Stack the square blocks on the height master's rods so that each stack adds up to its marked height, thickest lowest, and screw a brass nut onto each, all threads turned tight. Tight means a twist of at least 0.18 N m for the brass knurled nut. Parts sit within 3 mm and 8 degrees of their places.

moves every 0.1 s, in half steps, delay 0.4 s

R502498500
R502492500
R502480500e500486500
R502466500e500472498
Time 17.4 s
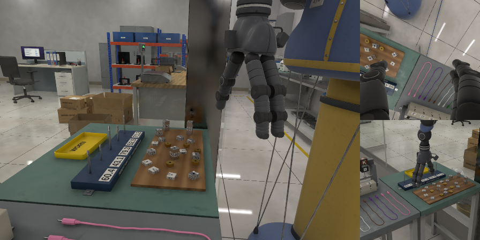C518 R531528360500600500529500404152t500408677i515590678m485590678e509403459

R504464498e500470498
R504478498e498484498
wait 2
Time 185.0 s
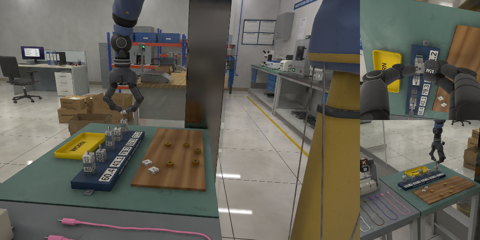C518 R444561469500600500600500499017t500479659i515518660m485518660e492411391

hold
R504496498
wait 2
R500500500
R498502500
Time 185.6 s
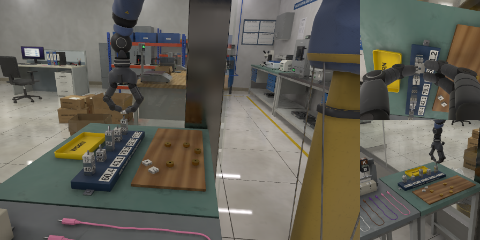C518 R444561469500600500600500499017t500479659i515518660m485518660e492411391

hold
R500498498
hold
hold
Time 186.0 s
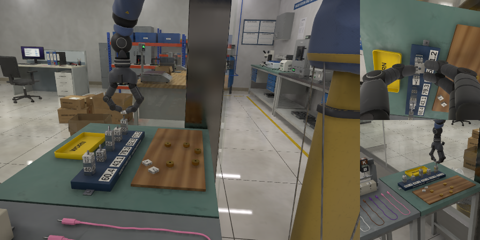C518 R444561469500600500600500499017t500479659i515518660m485518660e492411391

hold
R502500500
R502502500
R504504500
R502504500
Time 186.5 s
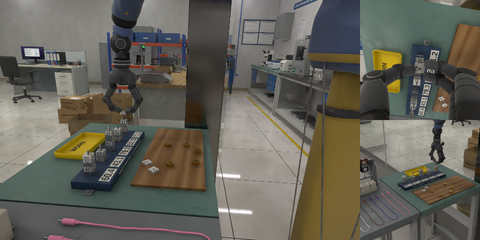C518 R443561469500600500600500499017t500479659i515518660m485518660e492411391

R502504500
R502504500
hold
hold
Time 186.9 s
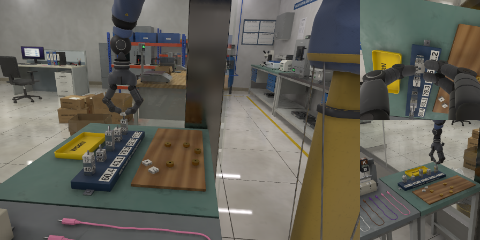C518 R444563469500600500600500499017t500479659i515519660m485518660e492412392

hold
hold
R502506498
R502516498
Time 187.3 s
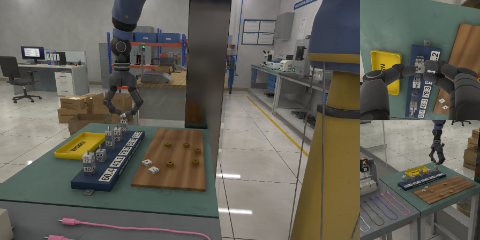C518 R443564469500600500600500499017t500479659i515519660m485518660e492413392

R502518500
R502512500
R504506500t500509496i500492496m500492496
hold
hold
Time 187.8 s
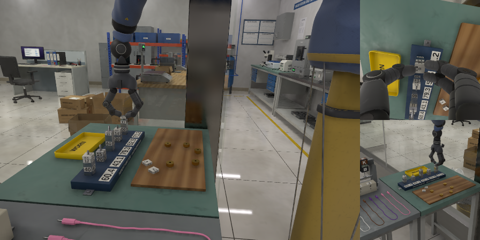C518 R443566469500600500600500499017t500479659i515519660m485518660e492415392

hold
Rt500504498i500496498m500496498
Rt500500499i500499500m500499500
Rt500498500i500502500m500502500
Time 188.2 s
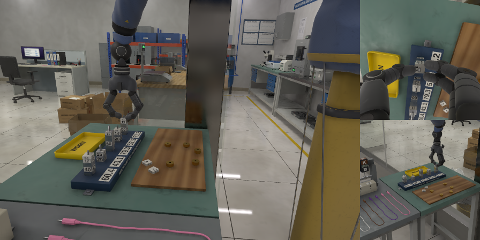C518 R443568469500600500600500499017t500479659i515518660m485518660e492416393

Rt500497500i500503500m500503500
Rt500496500i500504500m500504500
Rt500498500
hold
hold
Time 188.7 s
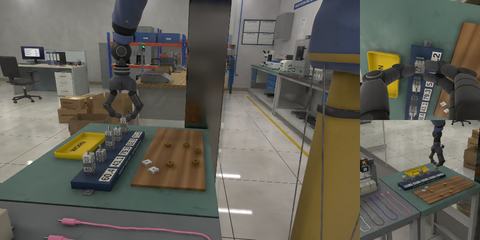C518 R443568469500600500600500499017t500479658i515518660m485518660e492416393

R504490498
R502478498
R507468493500496500500
R516462479500492500500
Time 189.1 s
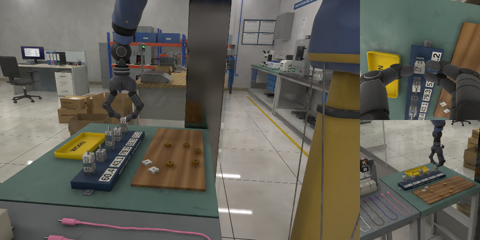C518 R443568469500600500600500499024t500476659i515522660m485522660e492416393

R528468454500484500500
R542482427500472500500
R554500408500464498500
R561512397500462498500
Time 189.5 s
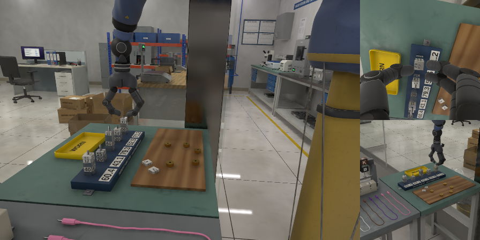C518 R445563467500600500600500502024t500476659i515522660m485522660e492410391

R561522395500460500500
R561528397500460500500
R561534399500460498500
R559538401500462498500
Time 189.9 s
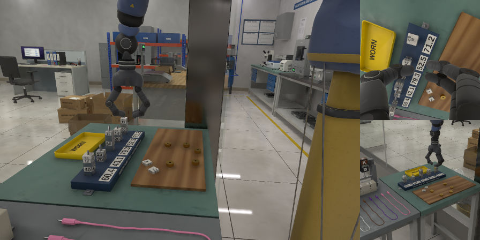C518 R453562452500600500597500522024t500476659i515522660m485522660e495399386

R554542410500466500500
R544542425500472500500
R532536449500480500500
R518528471500488500500
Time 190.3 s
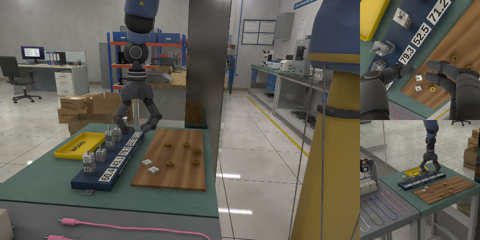C518 R466569429500600500586500550024t500476659i515522660m485522660e498389379

R509518489500494500500
R504506498
hold
hold
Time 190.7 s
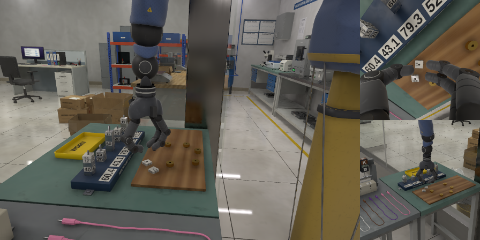C518 R474578415500600500575500566024t500476659i515522660m485522660e499389377

hold
hold
R502498504
hold
hold
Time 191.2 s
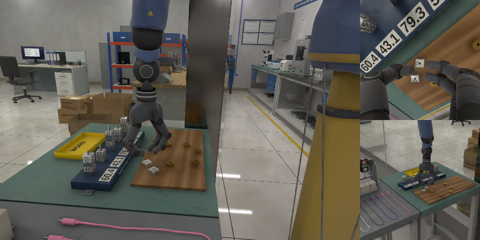C518 R475580414500600500574500567024t500476659i515522660m485522660e498391377

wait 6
R502508500
R500520500
R500526500
R500524500
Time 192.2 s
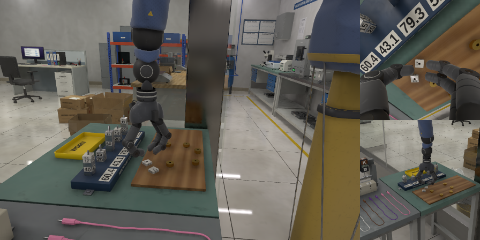C518 R475580414500600500574500567024t500476659i515522660m485522660e498391377

R504520500
R504514500t500506500i500496500m500496500
Ri500495500m500495500
Rt500506500i500495500m500495500
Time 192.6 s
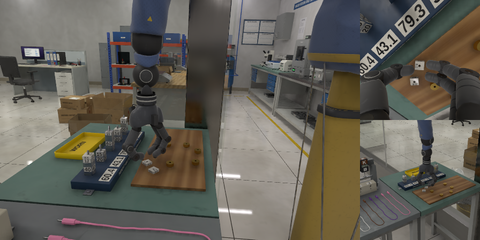C518 R474584414500600500574500567024t500476659i515522660m485522660e497394378

Rt500501500i500499500m500495500
Rt500502498i500498498m500497498
Rt500505496i500495497m500495497
Rt500509494i500493496m500493495
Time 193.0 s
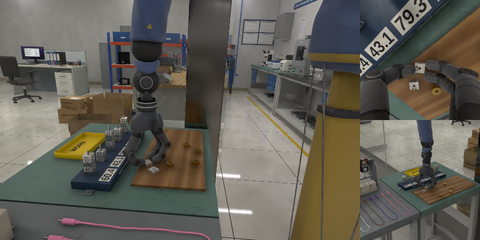C518 R475587414500600500574500567017t500480659i515519660m485519660e496397379

R502498502i500493497m500493496
Rm500492496
hold
hold
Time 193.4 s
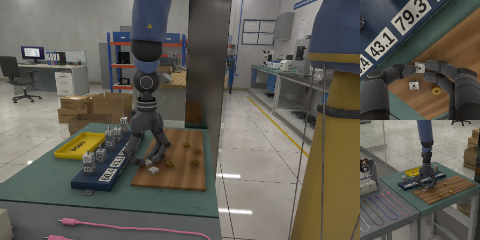C518 R475587414500600500574500567017t500480659i515519660m485519660e496397379

R500486502
R496474502500504500500
R480460498500514500500e507482487
R462450497500524500500
R436444495500538500500
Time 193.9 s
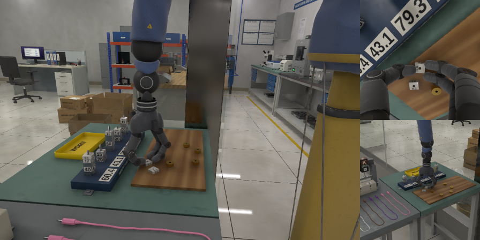C518 R475587414500600500574500567017t500480659i515519660m485519660e496397379

R414444493500552500500
R404450492498558500500
R404458492498558500500
R416468493500550500500
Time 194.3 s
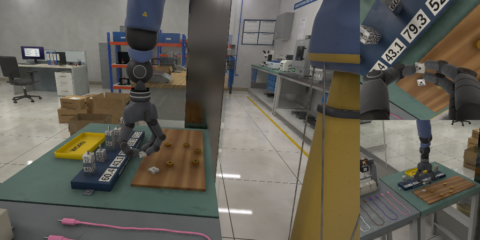C518 R468578413500600500583500556017t500480659i515519660m485519660e498392377

R434478494500540500500
R458490496500528502500
R476498498500516502500
R490500501500508502500
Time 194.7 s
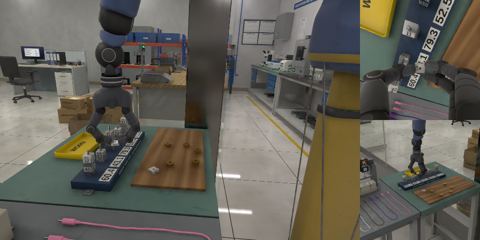C518 R446568411501600500599499514017t500480659i515519660m485519660e499387380

hold
hold
hold
R502498500
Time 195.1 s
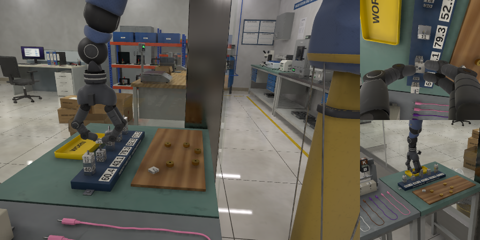C518 R439568410500600500600500499017t500480659i515519660m485519660e498388382

R500500500
R500500500
hold
hold
hold
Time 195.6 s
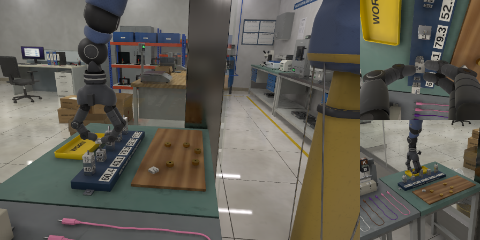C518 R439568411500600500600500499017t500480659i515519660m485519660e498388382

hold
R502502502
R502506502
R502506500
R502504500
R504504502
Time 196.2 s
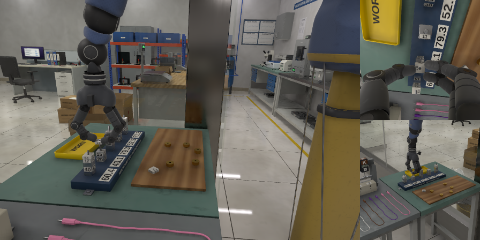C518 R438568410500600500600500499017t500480659i515519660m485519660e498389382

R504504502t500510494i500493498
hold
hold
hold
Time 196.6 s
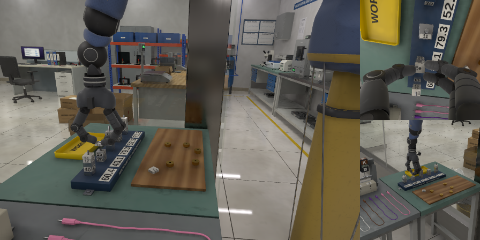C518 R438570410500600500600500499017t500480659i515519660m485519660e497390382

R502506500
R502516500
R502518502
R502514502
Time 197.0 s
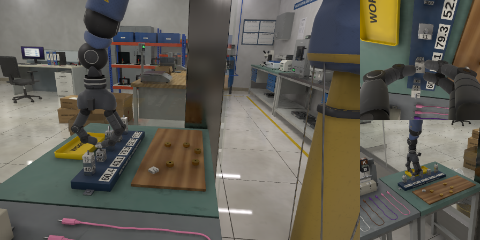C518 R439571411500600500600500499017t500480659i515519661m485519660e497391383

hold
hold
Rt500507496i500495498m500493497
Rt500502499i500498499m500498499
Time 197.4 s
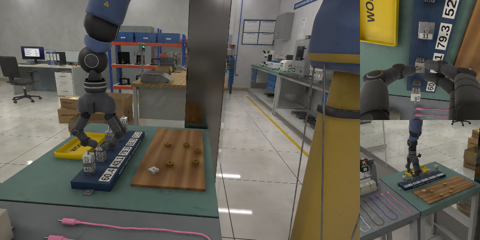C518 R439574411500600500600500499017t500480659i515519661m485519660e497394383

Rt500499500i500501500m500501500
Rt500498500i500502500m500503500
Rt500496500i500504500m500504500
R502498500
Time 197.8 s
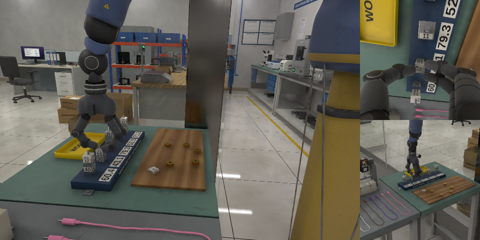C518 R439575411500600500600500499017t500480659i515519661m485519660e496394383

hold
hold
R502494500
R502484500
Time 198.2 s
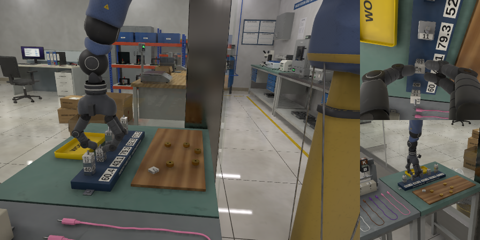C518 R439575411500600500600500499020t500478659i515520660m485521660e496394383

R504472502
R506464501
R514464499500504500500
R535476495500516500500
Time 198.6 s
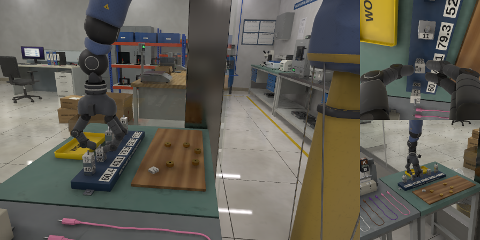C518 R439575410500600500600500499025t500476659i515523660m485523660e496394383

R559494491500528498500
R585508487500540498500
R604518483500550500500
R614526480500554500500
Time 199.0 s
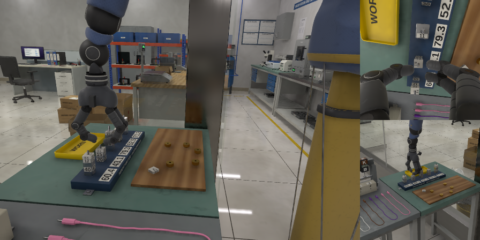C518 R442568410499600500600501494025t500476659i515523660m485523660e499387382

R612528479500552500500
R600530484500546498500
R579530487500538498500
R553526490500524498500
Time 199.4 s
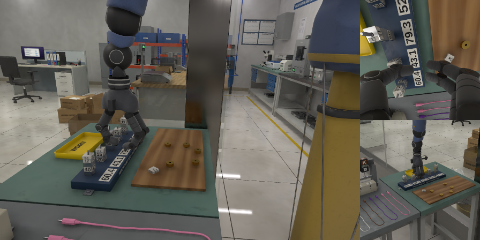C518 R460571406500600500594500465025t500476659i515523660m485523660e500383383

R530518497500514500500
R514508501
hold
hold
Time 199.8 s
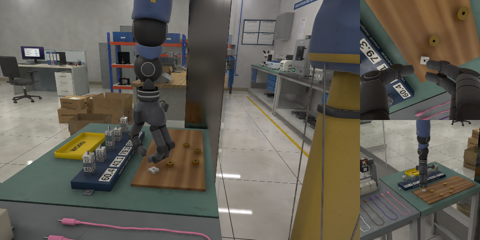C518 R479578402500600500578500437025t500476659i515523660m485523660e499383385

hold
hold
hold
hold
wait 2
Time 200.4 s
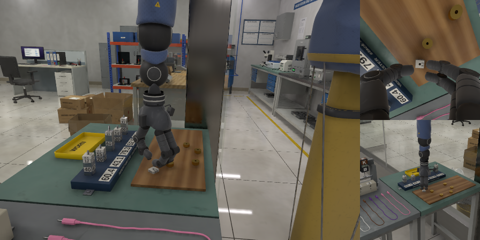C518 R481580402500600500575500434025t500476659i515523660m485523660e499384386

R502508500
R500520500
R500526500
R500524500498500500500
R502520500
R502512500t500506500i500495500m500495500
R502504500t500507500
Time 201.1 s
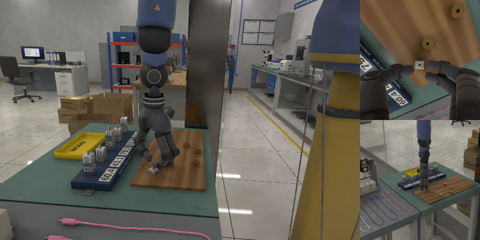C518 R481582402500600500575500434025t500476659i515523660m485523660e498387386

Ri500495500m500495500
Rt500499500i500499500m500495500
Rt500502498i500497498m500497498
hold
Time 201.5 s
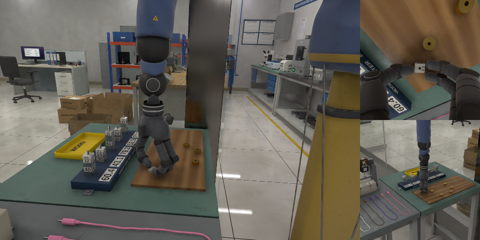C518 R481587402500600500575499434023t500477659i515522660m485522660e496391387

Rt500504498i500497499m500497498
hold
Rt500505498i500496499m500496498
Rt500505497
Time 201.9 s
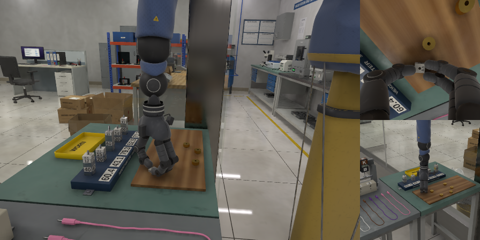C518 R481587402500600500575500434017t500479659i515519660m485518661e496392387

hold
R502496502t500506497i500495498m500495498
R502486502
R498472504500498500500t500507496i500494497m500494497
R485452513500492500500
R470438524500484500500t500508496i500493497m500493497e513464485
R448432540500474500500
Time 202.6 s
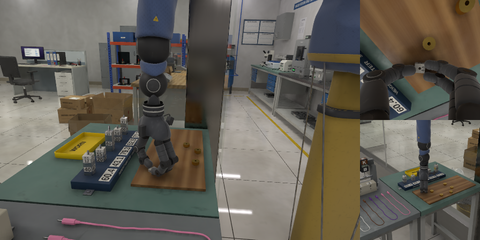C518 R481587402500600500575500434017t500479659i515519660m485518660e497391387

R429432552500464500500t500509495i500492497m500492496
R417436557500458500500
R415444561500456500500
R412450563500456500500
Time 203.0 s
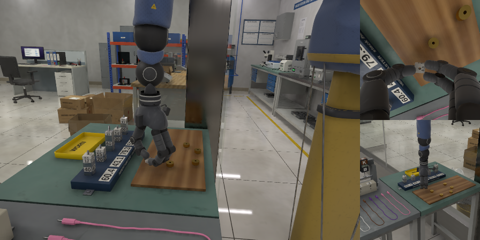C518 R477579404500600500579500439017t500479659i515519660m485518660e499384385

R415456561500456500500
R425466552500460500500
R438478545500468502500
R459490531500478502500
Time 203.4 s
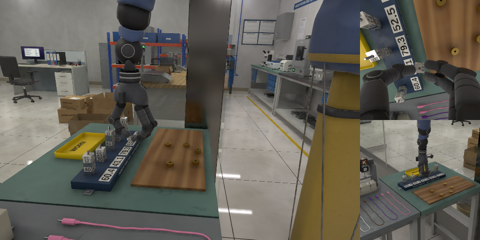C518 R460565416500600500594500465016t500479659i515518660m485518660e501380383

R478500518500488502500
R491502509
hold
hold
